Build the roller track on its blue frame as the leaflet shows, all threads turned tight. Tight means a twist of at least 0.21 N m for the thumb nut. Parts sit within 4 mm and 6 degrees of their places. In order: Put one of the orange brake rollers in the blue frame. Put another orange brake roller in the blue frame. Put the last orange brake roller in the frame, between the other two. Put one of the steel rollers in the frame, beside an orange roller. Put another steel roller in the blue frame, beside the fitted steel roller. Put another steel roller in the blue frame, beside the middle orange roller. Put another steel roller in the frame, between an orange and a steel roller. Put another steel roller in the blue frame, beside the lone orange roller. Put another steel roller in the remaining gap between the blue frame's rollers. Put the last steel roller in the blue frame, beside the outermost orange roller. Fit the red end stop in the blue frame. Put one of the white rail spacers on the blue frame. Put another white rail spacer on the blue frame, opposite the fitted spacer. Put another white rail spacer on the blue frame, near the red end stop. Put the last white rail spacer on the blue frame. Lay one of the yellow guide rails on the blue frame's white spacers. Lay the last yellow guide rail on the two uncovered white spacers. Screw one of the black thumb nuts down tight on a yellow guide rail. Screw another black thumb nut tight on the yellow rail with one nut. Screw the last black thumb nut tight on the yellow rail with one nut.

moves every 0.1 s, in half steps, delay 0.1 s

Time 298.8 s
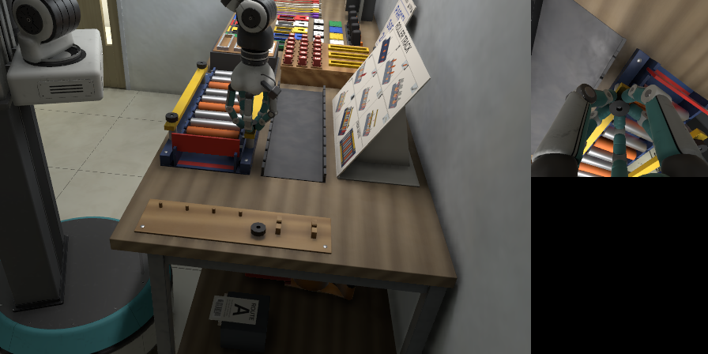C534 R500633502499600500414499550024t500481646i518494645m512516645r489517646l482495646e420512525

R498496501499598498500i490504494m493491494r508486492l514503492
R497496499499606498500t500510495i488505493m491490493r508485491l515503492
R497498499500608500500t500512493i486506491m490488491r509483489l517504490
R498496501500608500500t500514493i484507490m489486490r511481488l519505489
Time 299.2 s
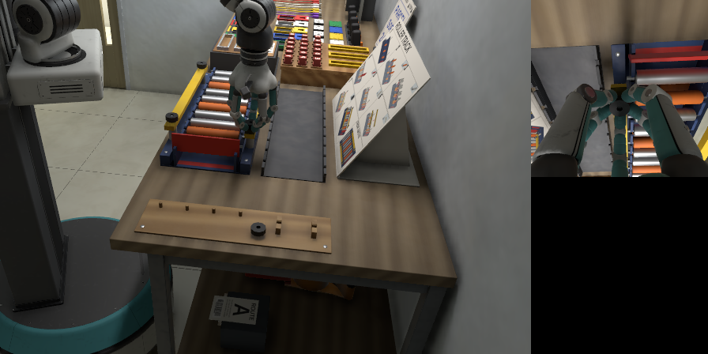C534 R500634502500600500471500596024t500481646i518493645m512516645r489517646l482495646e420512525

R498496501500608500500t500514492i483507490m488486489r511480487l520505488
R500496500500608500500t500515492i483507489m488485489l521505487
R500496500500608500500
R500496500500608500500i483508489r511480487
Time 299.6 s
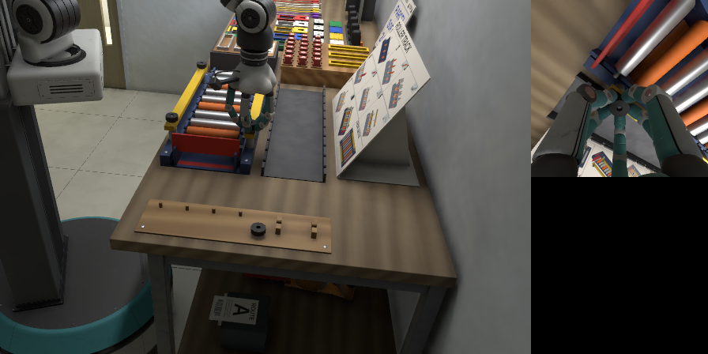C534 R500634502500600500539500592023t500481646i518493645m512515645r489517646l482494646e420512525

R498496501500608500500
R497496499500608500500
R499496498499608498500
R500496500499608498500
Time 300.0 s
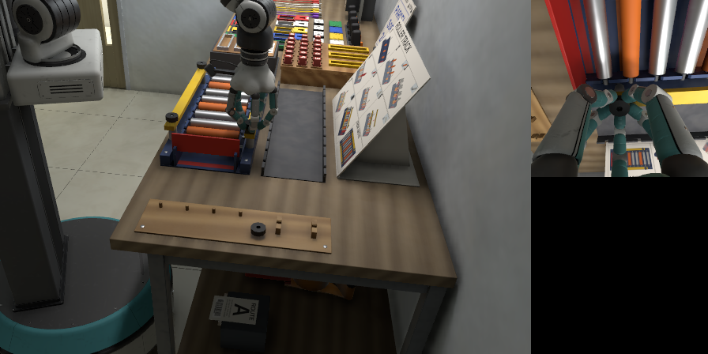C534 R500634502500600500596500527023t500481646i518494645m512515645r489516646l482494646e420512525

R498496501500608500500
R499496498500608500500
R499496498500608500500
R497496499499608498500
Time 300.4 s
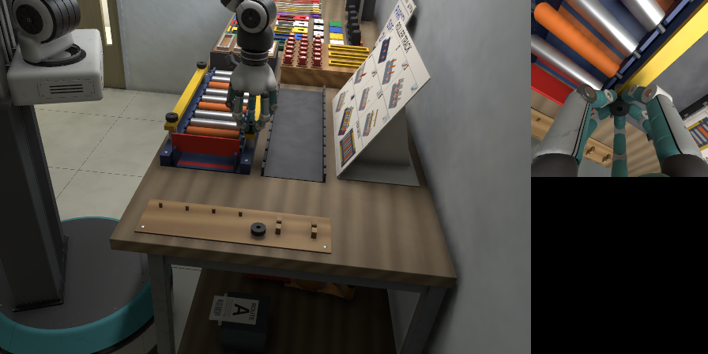C534 R500634502500600499591500459023t500480646i518494645m512515645r489516646l482494646e420512525

R497496499499608498500
R500496500499608498500i483508490m488486489r510479487
R500496500500608500500
R497496499499608498500
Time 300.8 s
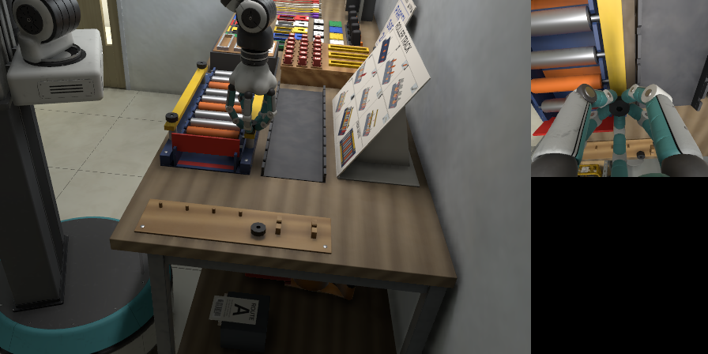C534 R500634502500600499535499406023t500481646i518494645m511516645r488516646l482494646e420512526

R497496499499608498500
R497496499499608498500
R497496499500608500500
R497494499500608500500
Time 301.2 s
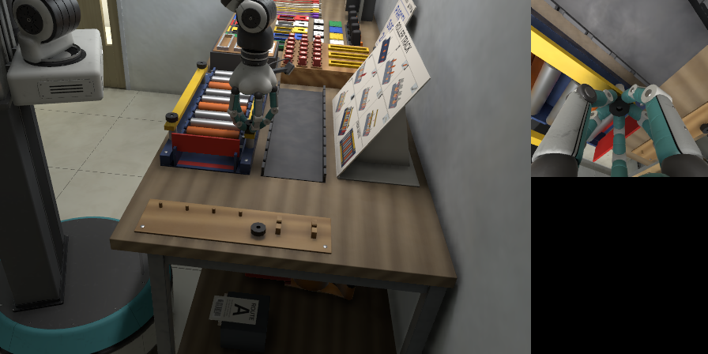C534 R500634502499600499449499414023t500480646i518494645m511516645r488516646l482494646e420512525

R498494501499608498500
R498494501499608498500i484508490m490486490
R498494501499608498500
R498496501500608500500
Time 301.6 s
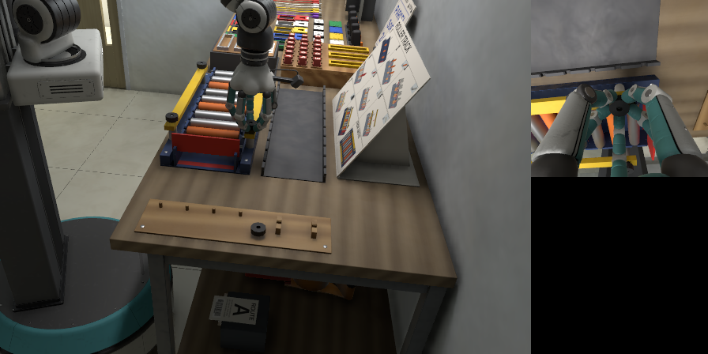C534 R500634502500600500403500476023t500481646i518494645m511516645r488516646l482494646e420512525

R498494501500580500500
R497494499500538500500
Rt500513493i487506492m491489492r509482489l517505489
Rt500510495i491505495m493491495r507485492l514504492
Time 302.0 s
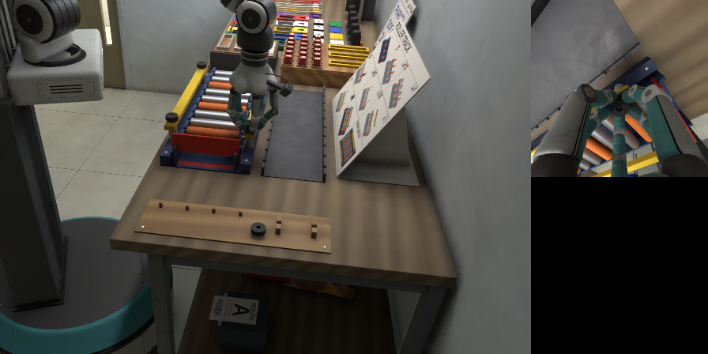C534 R500634502500600500401500513023t500480646i518494645m511516645r488516646l482494646e420512525

hold
Rt500511494m493491494l515504491
R498496501t500508496i493504496m495493496r505489494l511503494
Rt500502499i498501499m499498499r502497499l503501499
Rt500499500i501500500m500501500r500501500l499500500
Rm500501500
Rt500499500m500501500r499500500
Ri501500499m501501499r499500499l500500499
Rt500497499i503499499m502502499r498502499l497499499
Ri504499499r497503499l496498499
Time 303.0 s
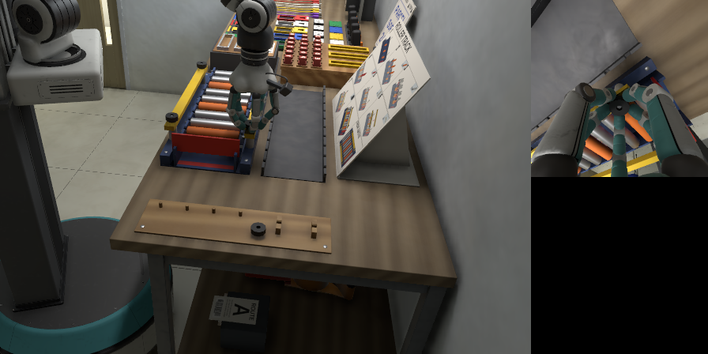C534 R500633502500600500401500513028t500478647i520493646m512518646r486518647l479493646e420512525

Rt500497500i503499500r498503500l497499500
Ri502499502m501502501l498499501
R498498501500490500500m501502501l498500501
R498498501500452500500t500499500i501500501m501502501
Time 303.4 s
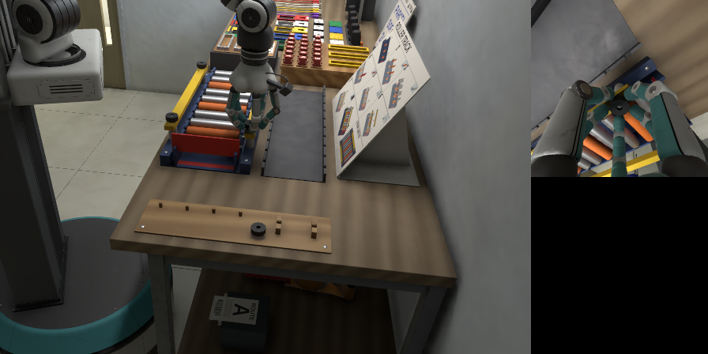C534 R500633502500600500401500512034t500475646i524492645m514520645r484521646l476492646e420512525

R499498498500414500500
R499498498500396500500
R497498499500392500500m501500500
R498498501500392500500
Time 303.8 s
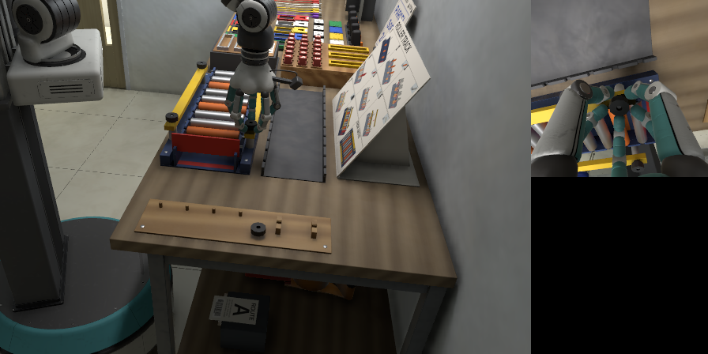C534 R500633501500600499412499452036t500474646i525492646m515521646r484521646l475492646e420512525

R498498501500392500500
R498498501500392500500
R497498499500392500500
R497498499500392500500
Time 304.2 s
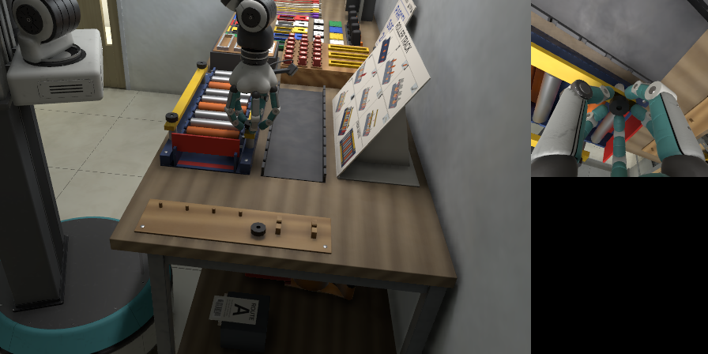C534 R500633502500600499473499404036t500474646i525492646m516521646r484521646l475492646e420512526

R498500501500392500500
R498500501500394500500
R498498501501394502500
R497498499501392502500
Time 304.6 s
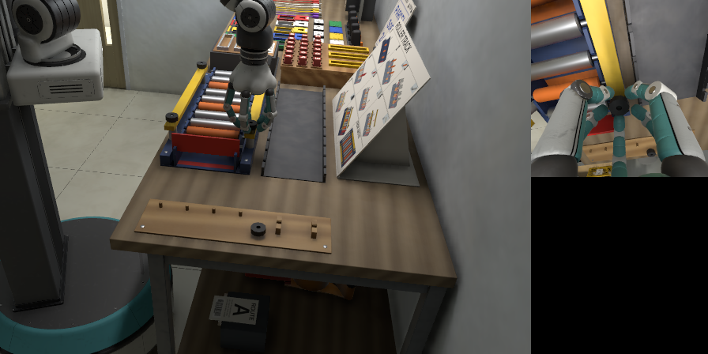C534 R500633502501600499541499409036t500474646i525492646m516521646r484521646l475492646e420512526

R497498499500392500500
R497498499500392500500
R498498501500392500500
R498498501500392500500
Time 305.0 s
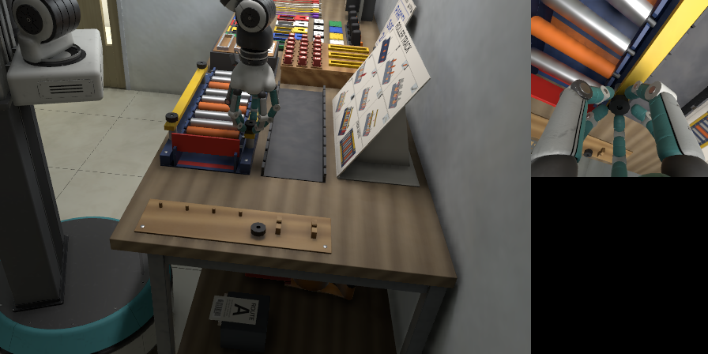C534 R500633501500600500597500475036t500474646i525492646m516521646r484521646l475492646e420512525

R498498501500392500500
R498498501500394500500
R497498499500394500500
R499498498500392500500
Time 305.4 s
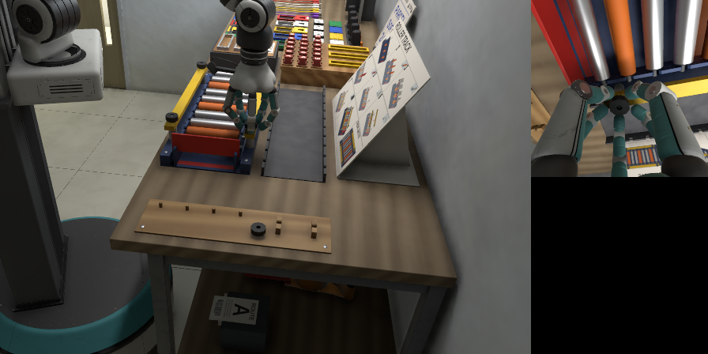C534 R500633502500600500591500542036t500474646i525492646m516521646r484521646l475492646e420512525

R498498501500392500500
R498498501500392500500
R498498501500392500500
R497498499500392500500
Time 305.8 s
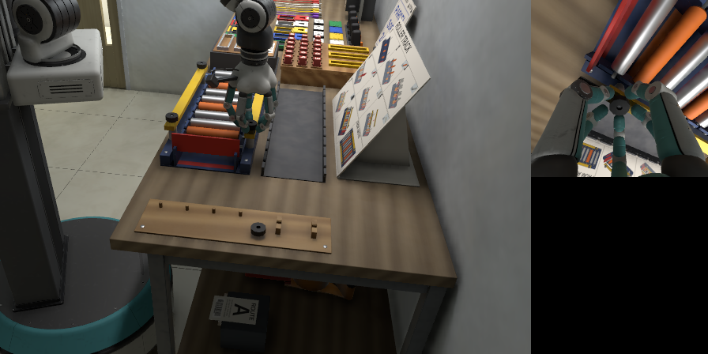C534 R500633502500600500533500594036t500474646i525492646m516521646r484521646l475492646e420512525

R497498499500392500500
R497498499500392500500
R498498501500394500500
R498498501500394500500
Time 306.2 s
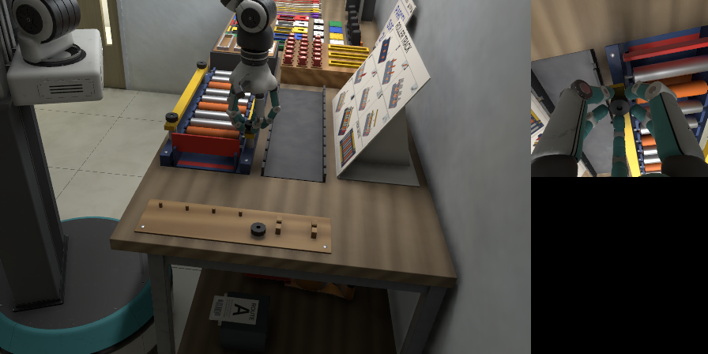C534 R500633501500600500447500585036t500474646i525492646m516521646r484521646l475492646e420512525

R498498501500402500500
R498498501500440500500
hold
hold
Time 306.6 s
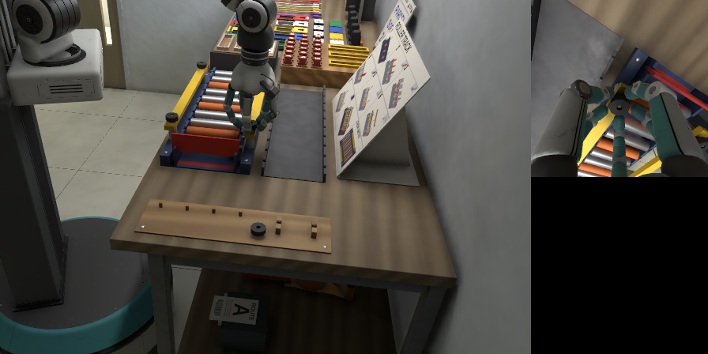C534 R500633502499600500410499544036t500474646i525492646m516521646r484521646l475492646e420512525

Rt500499500m500501500
Rt500503500i497501500m498498500r502498500l503501500
Rt500504500i496501500m498497500r503497500l504501500
Ri496501500m498497500r503497500l505501500
Rt500504500i496501500m498497500r503496500l505501500
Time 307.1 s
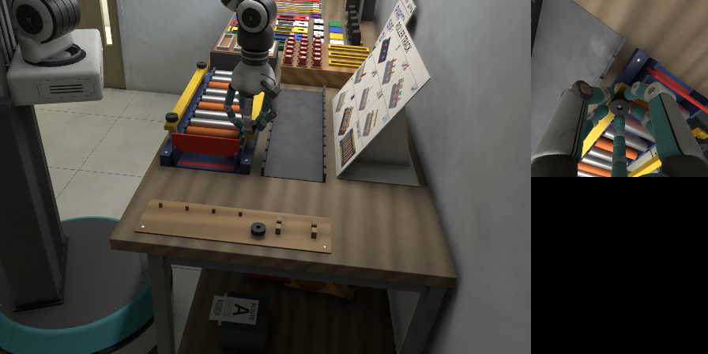C534 R500633502499600500411499545033t500476646i523493646m514520646r485520646l477493646e420512525

Rt500504500i496501500m497497500r503496500l504501500
Rt500499500i499500499m500499500r500499499l501500499
Rt500507496i487504493m493490494r507490493l513504493
Rt500514491i478507486m487482487r513482486l522507486
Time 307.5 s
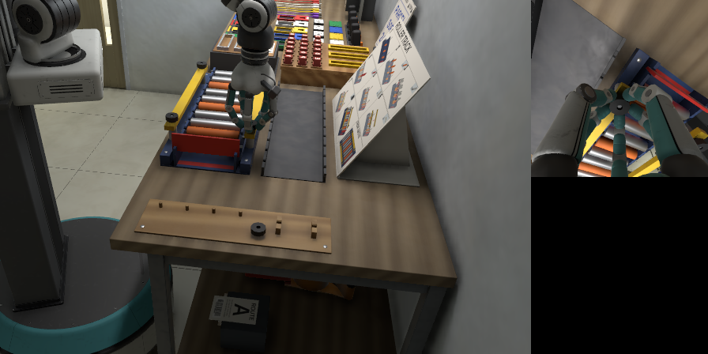C534 R500633502499600500411499545027t500479646i521493647m513517647r488517646l480493647e420512525

R499498498499526498500t500517490i475508483m485480484r515480484l526508483
R499496498499568498500t500518490i473508482m484479483r516479483l527509481
R499496498500598500500t500517490i473508482m484479483r516478483l528508481
R499496498500608500500
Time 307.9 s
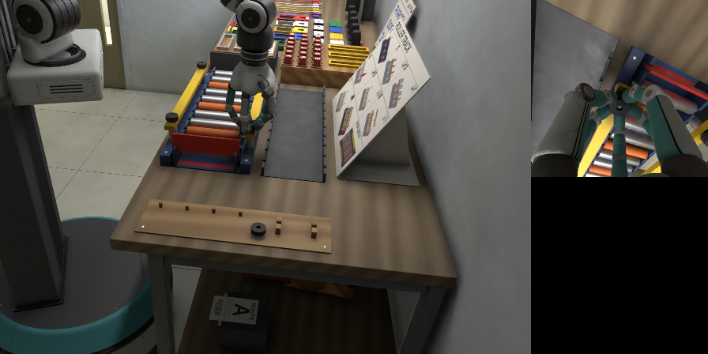C534 R500634502500600500423500564022t500481645i519494645m512515645r489515645l481495645e420512525

R497496499500608500500m483479482
R497496499499608498500
R497496499500608500500
R497496499500608500500
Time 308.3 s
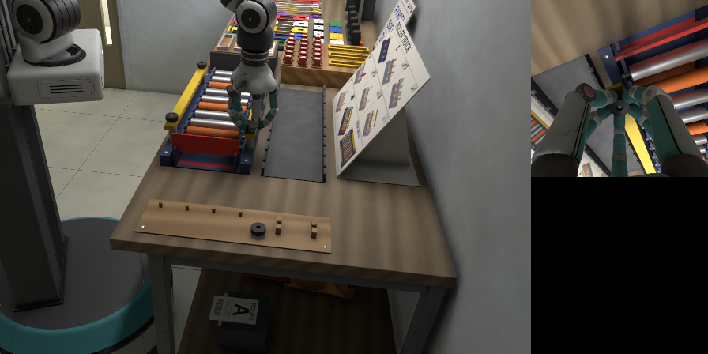C534 R500634502500600500491500600022t500481645i519494645m512515645r489515645l481495645e420512525

R497496499500608500500
R498496501500606500500
R498496501500606500500
R498496501500608500500m483480483l528506481
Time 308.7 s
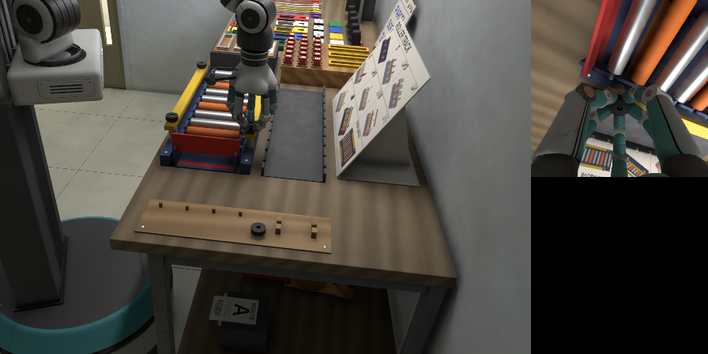C534 R500634502500600500565500576022t500481645i519494645m512515645r489515645l481495645e420512525

R497496499500608500500
R497496499500608500500
R498494501500608500500
R498494501499608498500
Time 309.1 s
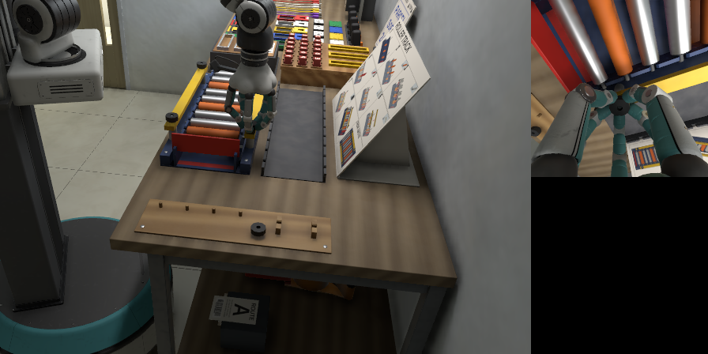C534 R500634501500600500600500498022t500481645i519494645m512515645r489515645l482494645e420512525

R498494501499608498500
R498494501500608500500
R498494501500608500500
R498494501500608500500
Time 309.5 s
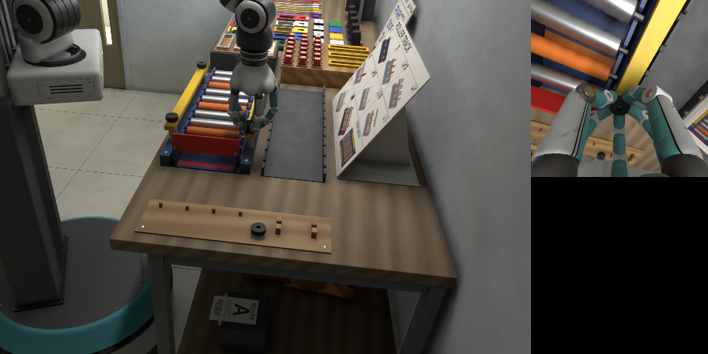C534 R500634501500600500568500427022t500481645i519494645m512515645r489515645l481494645e420512525

R498494501499608498500i472507482m482481483l528508481
R500494500499608498500
R500494500500606500500
R500494500500606500500r517479482
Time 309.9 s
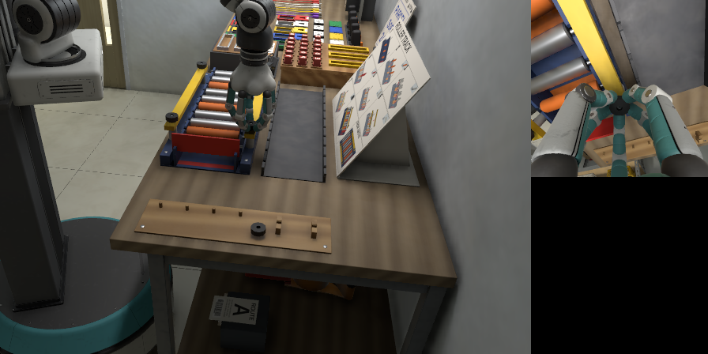C534 R500634502500600499496499400022t500481645i519495645m511515645r489515645l481494646e420512525

R500494500499608498500
R498494501499608498500
R500494500499608498500
R500494500500608500500
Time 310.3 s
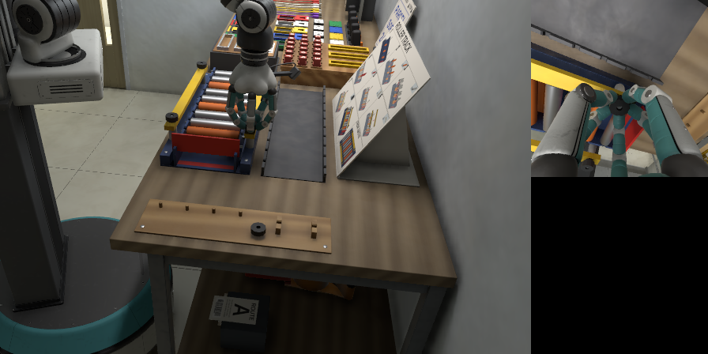C534 R500634502500600500433499425022t500481645i519495645m511516645r489515645l481494646e420512525

R500494500500608500500
R499494498499608498500
R499494498499580498500
R500494500500538500500i472506481l529507480
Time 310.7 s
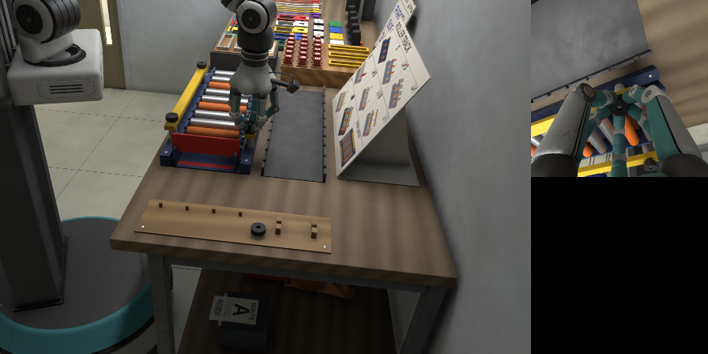C534 R500634502500600500400500495022t500481645i518495645m511516645r489515645l481494646e420512525

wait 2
Ri473506482m484481484r517480483l527507481
Rt500508496i486503493m492490494r509490493l514504493
Rt500499500i499500500m499500500r500499500l501500500
Ri501500500m500501500r499500500l499500500
